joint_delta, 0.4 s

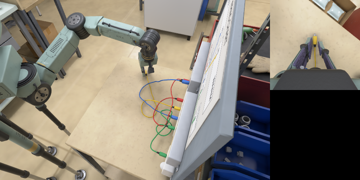R joints -48 109 88 92 -100 -99 -129, 764 48 32, 2 21 -98, 100 -9 0, 20. Torso joints 618. Base. Camera 569 -545 716, 12 58 -81, 96 -26 -4

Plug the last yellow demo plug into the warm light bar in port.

R500491506506508507496500 B500500500
